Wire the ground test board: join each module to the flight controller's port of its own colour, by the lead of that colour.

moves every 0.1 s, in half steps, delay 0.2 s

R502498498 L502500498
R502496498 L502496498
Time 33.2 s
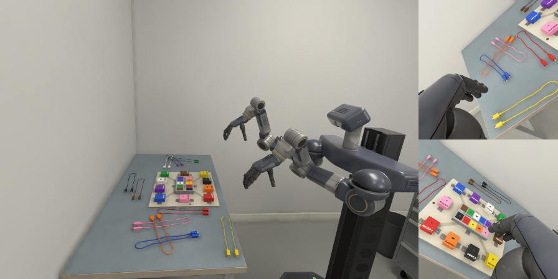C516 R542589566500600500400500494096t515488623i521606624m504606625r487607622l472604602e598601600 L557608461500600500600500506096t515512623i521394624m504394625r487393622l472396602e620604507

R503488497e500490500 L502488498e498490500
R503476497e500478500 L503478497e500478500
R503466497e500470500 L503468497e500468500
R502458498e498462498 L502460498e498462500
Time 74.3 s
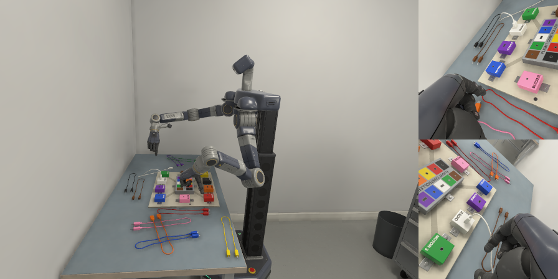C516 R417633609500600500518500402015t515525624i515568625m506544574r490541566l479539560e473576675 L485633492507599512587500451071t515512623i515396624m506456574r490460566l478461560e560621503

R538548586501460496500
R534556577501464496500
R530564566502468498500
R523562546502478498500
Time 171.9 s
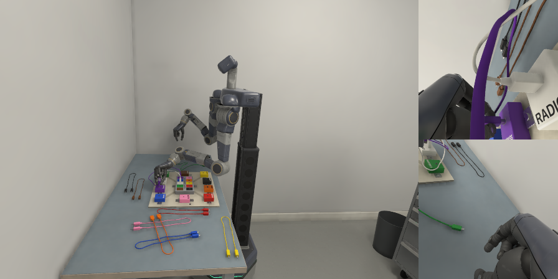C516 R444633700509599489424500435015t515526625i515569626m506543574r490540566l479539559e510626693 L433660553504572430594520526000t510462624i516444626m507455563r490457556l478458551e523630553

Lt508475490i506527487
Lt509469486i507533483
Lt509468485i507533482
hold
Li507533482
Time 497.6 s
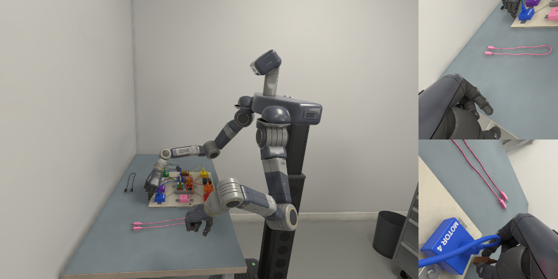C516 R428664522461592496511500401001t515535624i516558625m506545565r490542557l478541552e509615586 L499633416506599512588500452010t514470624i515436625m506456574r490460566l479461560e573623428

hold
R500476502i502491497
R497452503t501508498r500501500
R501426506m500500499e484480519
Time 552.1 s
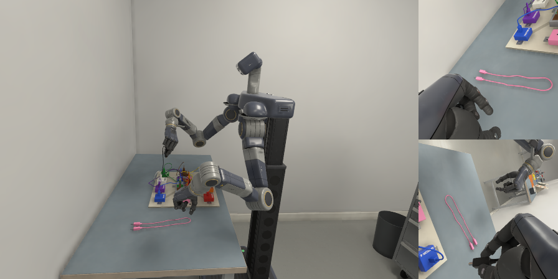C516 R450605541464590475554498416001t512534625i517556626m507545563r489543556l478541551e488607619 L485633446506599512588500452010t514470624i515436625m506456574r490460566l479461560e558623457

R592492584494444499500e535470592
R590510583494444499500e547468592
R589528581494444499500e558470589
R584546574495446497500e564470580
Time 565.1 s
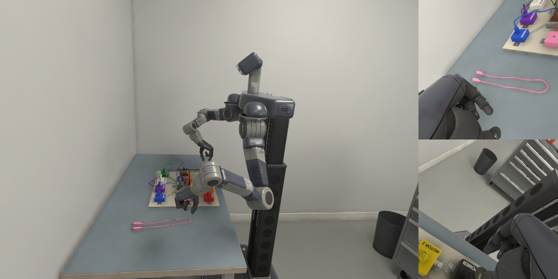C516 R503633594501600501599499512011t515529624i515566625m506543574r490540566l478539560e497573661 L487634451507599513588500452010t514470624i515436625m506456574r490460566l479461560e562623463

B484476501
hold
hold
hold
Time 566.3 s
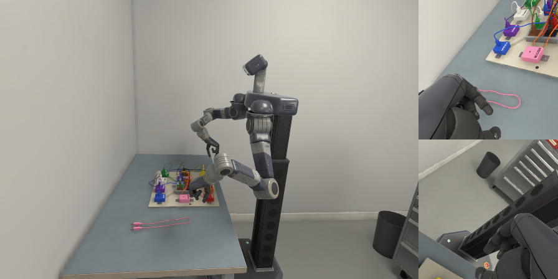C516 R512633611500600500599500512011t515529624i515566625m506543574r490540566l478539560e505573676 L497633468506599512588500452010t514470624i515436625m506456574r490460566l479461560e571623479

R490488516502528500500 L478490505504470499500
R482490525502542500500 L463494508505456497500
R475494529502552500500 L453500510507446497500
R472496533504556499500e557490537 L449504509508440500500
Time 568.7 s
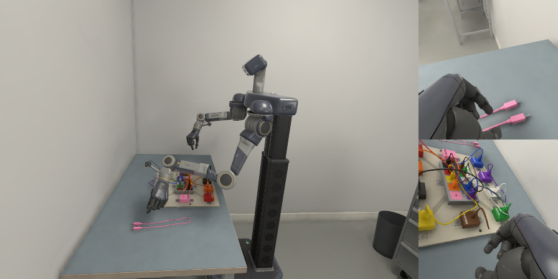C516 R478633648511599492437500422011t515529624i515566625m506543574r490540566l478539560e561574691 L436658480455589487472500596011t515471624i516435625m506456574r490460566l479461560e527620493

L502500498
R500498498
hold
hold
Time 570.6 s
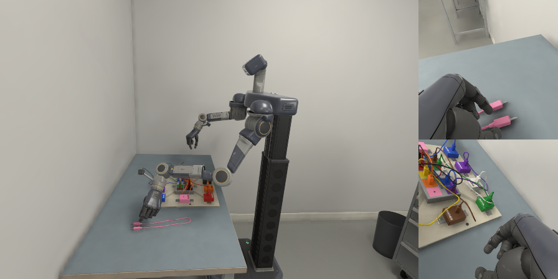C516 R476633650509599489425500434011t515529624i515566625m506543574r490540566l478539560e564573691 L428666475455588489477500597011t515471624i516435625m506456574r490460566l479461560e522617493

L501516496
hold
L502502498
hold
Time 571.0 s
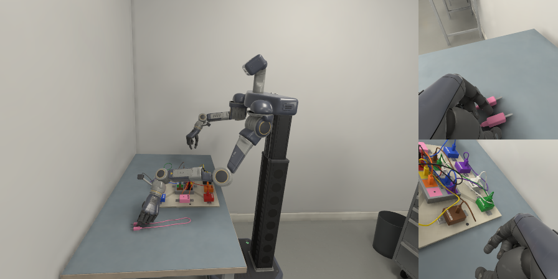C516 R476633651509599489425500434011t515529624i515566625m506543574r490540566l478539560e564573691 L427671474454588491481501598011t515471624i516435625m506456574r490460566l479461560e522617493

Li499500501
Lt500496500i500503500
Li500504500
Li500506500
Lt499497500
Lt499497500i500505500
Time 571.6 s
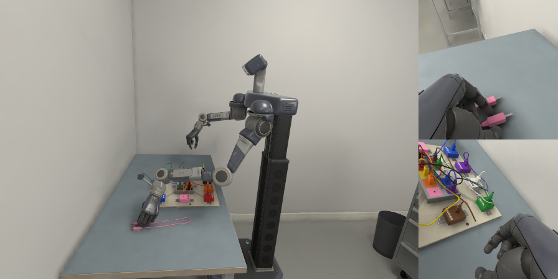C516 R476633651509599489425499434011t515529624i515566625m506543574r490540566l478539560e564573691 L427671474454588491481500598009t516470624i515436625m506456574r490460566l479461560e522617493

Lt499497501i501506500
Lt500496500i501506500
Lt500498499i501504498
Lt500492497i501509496m500500498r500499498l500500498
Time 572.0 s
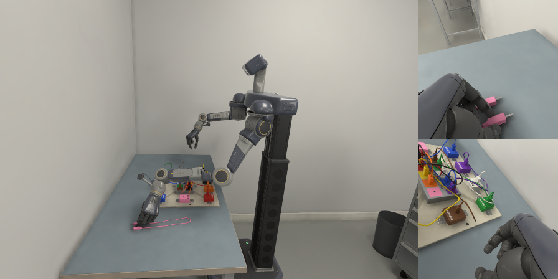C516 R476633651509599489425499434011t515529624i515566625m506543574r490540566l478539560e564573691 L427671474454588491481501598003t516467624i516442626m506456574r490460566l479461560e522617493

Lt500487495i502514494m500500497r500500497l501500497
L506492501500504498500t501486495m500500497
L511474505501510494500t501486495m500500497r500500497l501499497
L520460511502522490500t501491498i502510497m500500497r500500497
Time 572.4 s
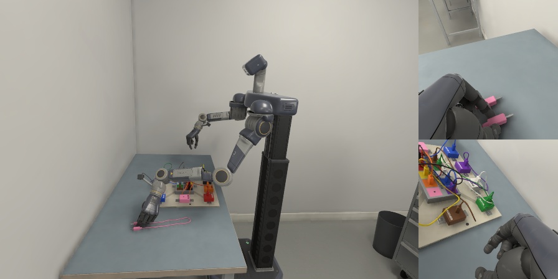C516 R476633651509599489425500434011t515529624i515566625m506543574r490540566l478539560e564573691 L427671474454588491481500598001t516466624i516444625m506456573r490460564l479461558e522617493

L533458520502538484500t500495499i501506498m500500497r500500497l500500498e542516477
L543466528499550477500i501507498m500500497r500500497l500500498
L544474530497554475500t501492497i501508497m500500497l500500498
L544482532495556474500t501490497i501510497m500500497r500499497l500499498
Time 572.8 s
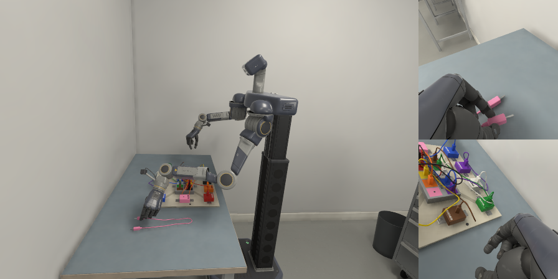C516 R476633650509599489425500434011t515529624i515566625m506543574r490540566l478539560e564573691 L431664477460592499499500600002t515466624i516443626m506456569r490460561l479460555e529620490

L546486535493556476500t501491497i501508497m500500497l500499498
L548488535489556477500t501494498i501506498m500500497e539510492
L548492535486556479500m500500499r499498499
L547494537484556478500
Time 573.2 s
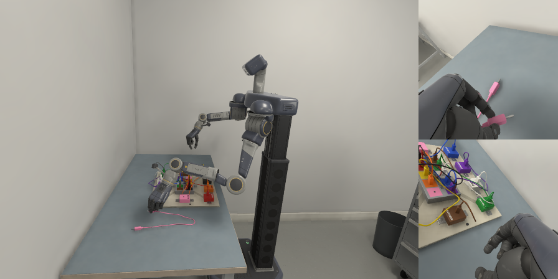C516 R476633650509599489425500434011t515529624i515566625m506543574r490540566l478539560e564573691 L442660485480598508540500592002t515466624i516444626m506456566r491459558l479460552e539624488

L547496539484556480500r499499500l500500501
L547498537481556484500
L549500538479556485500e541510509
L551500538478554487500e544510514
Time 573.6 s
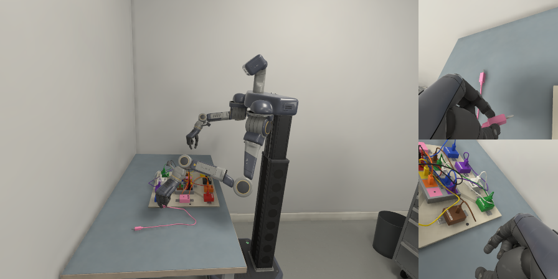C516 R476633650509599489425500434011t515529624i515566625m506543574r490540566l478539560e564573691 L453658493499600501575500566002t515466624i516443626m506456564r490458557l478459552e547626488

L551504538478554489500e553514528
L546506533479548493500e553514538
L536508524482538496500
L523506515490524498500
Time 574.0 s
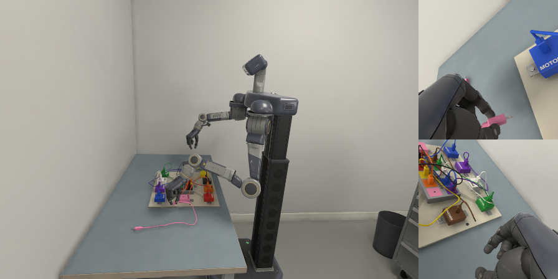C516 R476633650509599489425500434011t515529624i515566625m506543574r490540566l478539560e564573691 L462658500505599485594500535002t515466624i516443626m506456565r490458557l478459553e558629493

hold
L502502498
hold
L502500498500500500500
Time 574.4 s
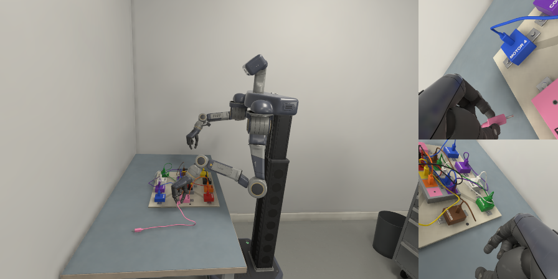C516 R476633651509599489425499434011t515529624i515566625m506543574r490540566l478539560e564573691 L469659505503596474599500511002t515466624i516443626m506456565r490458557l478459553e565630498

hold
hold
L502510500
L502524502502500500500
L502528502
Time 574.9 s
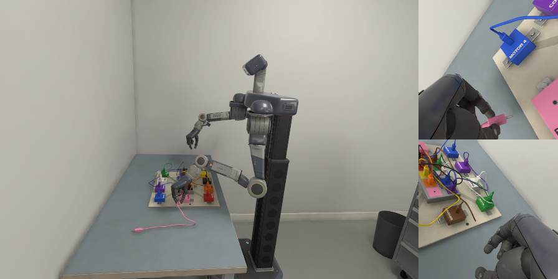C516 R476633651509599489425500434011t515529624i515566625m506543574r490540566l478539560e564573691 L469660505503596474599500510002t515466624i516443626m506456565r490458557l478459553e565630498

L502522502502500500500
L501510506500500500500e501504515
L500498510496500499500e496506526
L498492516492500500500
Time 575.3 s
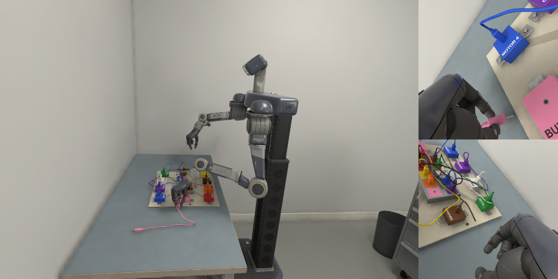C516 R476633651509599489425500434011t515529624i515566625m506543574r490540566l478539560e564573691 L468664506503597475599500510002t515466624i516443626m506456565r490458557l478459553e566630497

L500492516490500500500
L500494516490500498500t502494499i501506498m500500501
L500496516488500499500
L502498517488500499500
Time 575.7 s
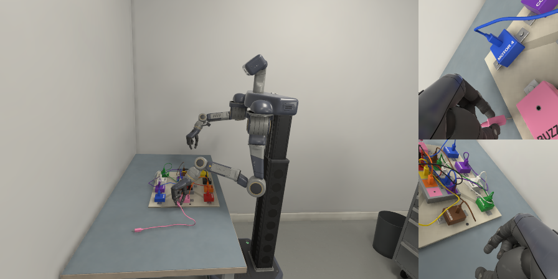C516 R476633651509599489425500434011t515529624i515566625m506543574r490540566l478539560e564573691 L468664509503595470599500511002t515466624i516443626m506456565r490458557l478459553e565631503

L501498515490500500500
hold
hold
hold
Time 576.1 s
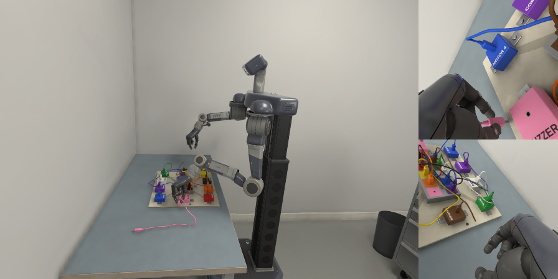C516 R476633651509599489425500434011t515529624i515566625m506543574r490540566l478539560e564573691 L468663513504592461599500510002t516466624i516443625m506456565r490458557l478459553e561631501

hold
hold
hold
L502476500t501492498
L507452506496504499500i501507498m500500499
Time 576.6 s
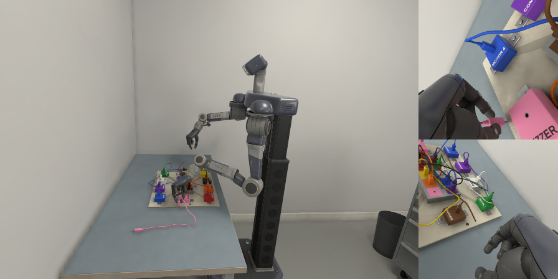C516 R476633651509599489425500434011t515529624i515566625m506543574r490540566l478539560e564573691 L468663513504592461599500510002t517466624i516443625m506456565r490458557l478459553e561631501

L516440536487520501500t500492498l501499499
L526440567481534504500
L528466570482534506500i501509497m500500499e505502505
L522494556487526505500i501508498r500499499l500500499e512500503
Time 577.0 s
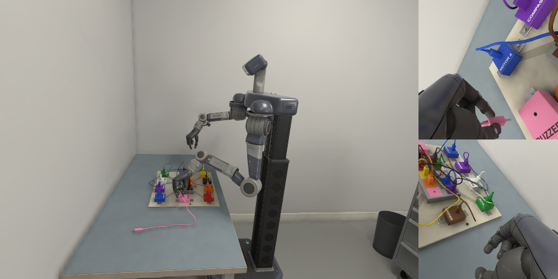C516 R476633650509599489425500434011t515529624i515566625m506543574r490540566l478539560e564573691 L469655516501590457600501503002t517466624i516443626m506456565r490458557l478459552e558631499

L514504530491514502500e506500499
L507504508e502500498
Le502500498
hold
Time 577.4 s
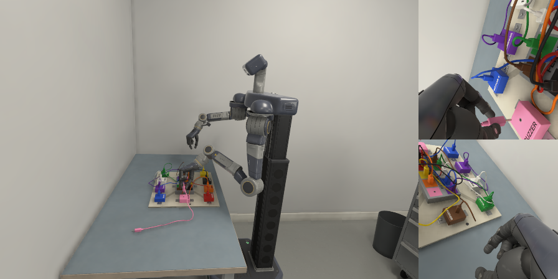C516 R476633651509599489425499434011t515529624i515566625m506543574r490540566l478539560e564573691 L473650529488585448599504483002t516466624i516443626m506456564r490457557l478458551e559631500

hold
hold
hold
hold
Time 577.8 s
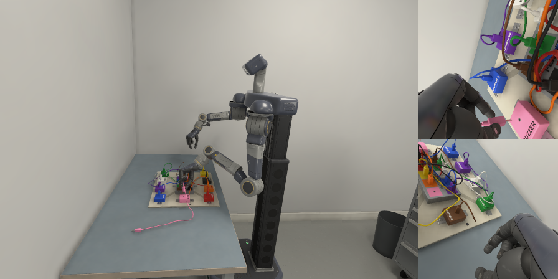C516 R476633650509599489425500434011t515529624i515566625m506543574r490540566l478539560e564573691 L473651528488585448599503483002t516466624i516443626m506456564r490457557l478458551e560631500

hold
hold
hold
hold
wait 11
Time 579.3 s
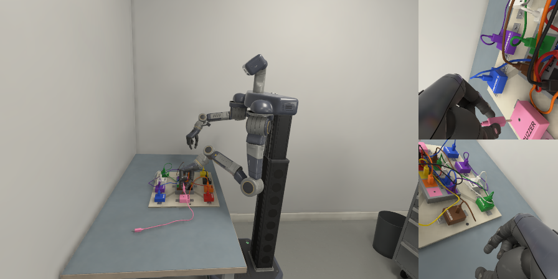C516 R476633651509599489425500434011t515529624i515566625m506543574r490540566l478539560e564573691 L473651528488585448599503483002t516466624i516443626m506456564r490457557l478458551e560631500

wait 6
L502508500490500506500
L503518505479502510500
L505520505478502507500
L505518505482500506500
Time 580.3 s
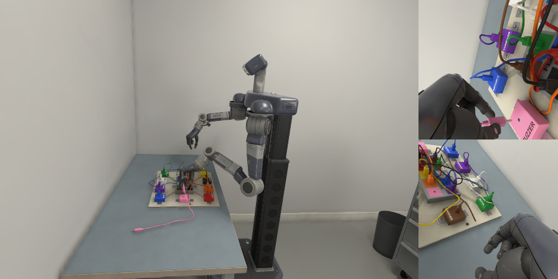C516 R476633651509599489425500434011t515529624i515566625m506543574r490540566l478539560e564573691 L473652529486582444598505483002t516466624i516443626m506456564r490457557l478458551e559630499

L502512500491500504500
L500508498
L499506494
L501506494t499493498i501508497
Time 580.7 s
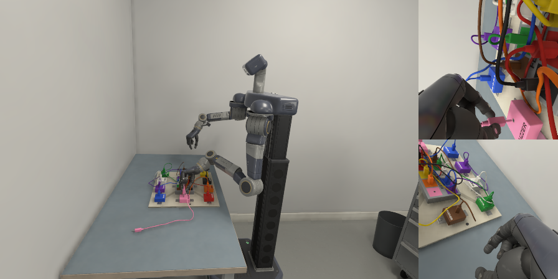C516 R476633651509599489425499434011t515529624i515566625m506543574r490540566l478539560e564573691 L473655529483574436598507482002t516466624i516443626m506456564r490457557l478458551e558630499

L503508497
L502510498
L502512498
L505512497t501491497i501509497
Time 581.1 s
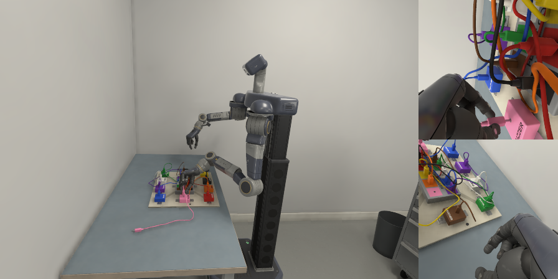C516 R476633651509599489425500434011t515529624i515566625m506543574r490540566l478539560e564573691 L473657529483575436598507482002t515466624i516443626m506456564r490457557l478458551e558630497

L503508497t502493498i501508498m500499499
Lt503492498i502508497
Lt503491497i502511496
Lt503489496i502512495r500500499
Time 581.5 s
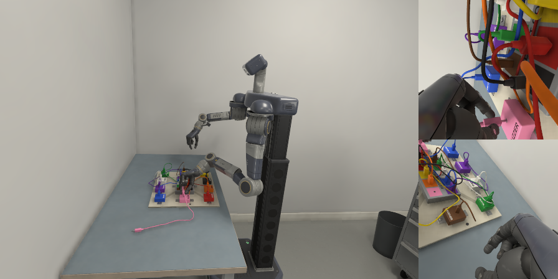C516 R476633651509599489425500434011t515529624i515566625m506543574r490540566l478539560e564573691 L473659529482574436598507482002t514465624i516443626m506455563r490457557l478458551e557630496

Lt504487496i502513495
Lt504483494i503517493
Lt505478491i504522490
Lt505477491
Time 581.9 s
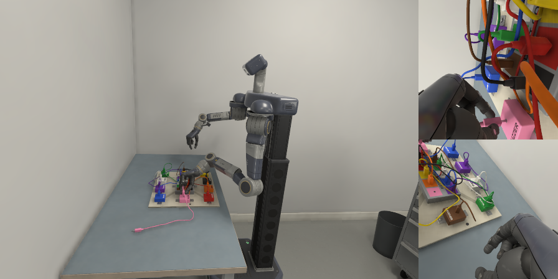C516 R476633651509599489425499434011t515529624i515566625m506543574r490540566l478539560e564573691 L473659529482574436598507482001t514465624i516444625m506455563r490457556l478458551e557630496

Li504523489
hold
hold
hold
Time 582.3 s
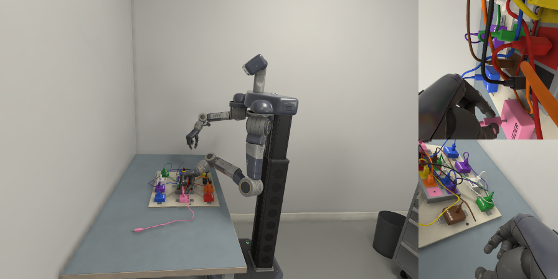C516 R476633651509599489425499434011t515529624i515566625m506543574r490540566l478539560e564573691 L473659529482575436598507482000t514465624i516444625m506455563r490457556l478458551e557630496

L503506497
L505512497
L505514497
L503514495
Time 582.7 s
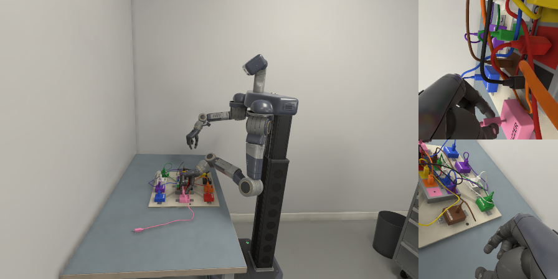C516 R476633651509599489425499434011t515529624i515566625m506543574r490540566l478539560e564573691 L473659529482574436598507482000t514465624i516444625m506455563r490457556l478458551e557630496

Lt506478491i504522490
hold
hold
hold
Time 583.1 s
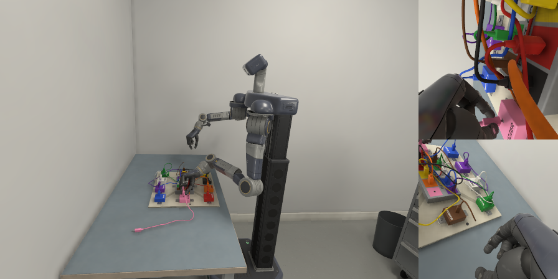C516 R476633651509599489425499434011t515529624i515566625m506543574r490540566l478539560e564573691 L473660529482574436598508481000t514464623i516444625m506455563r490457556l478458551e557629495

L503506497t506482493i503520491
L502502498t503492498i501509497
Lt500501500i501500500
L501502496t500502500i501498500
